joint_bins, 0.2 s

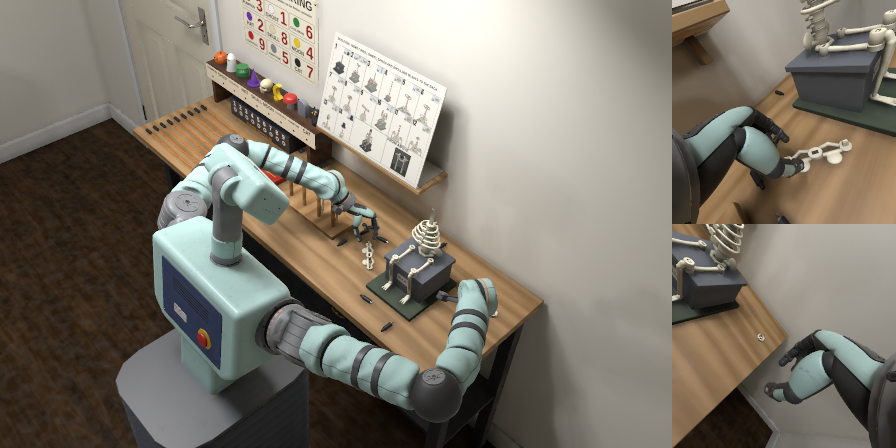R joints 51 105 -43 116 102 -54 41, 483 -386 190, -1 1 -100, 99 17 0, 17, tips 13 18 104, 13 61 105, 5 36 62. L joints 85 54 -90 88 101 -30 37, 579 87 55, -18 -34 -93, -89 46 0, 18, tips 13 -18 104, 13 -60 106, 6 -36 62. Torso joints 213. Base. Camera -436 -876 1409, 50 54 -68, 74 -67 1

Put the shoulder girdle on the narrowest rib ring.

128 128 128 128 128 128 128 56 128 128 128 128 128 128 128 128 128 128 127 127 129 124 130 132 57 128 128 128 128 128 128 128 128 128 128 128 128 128
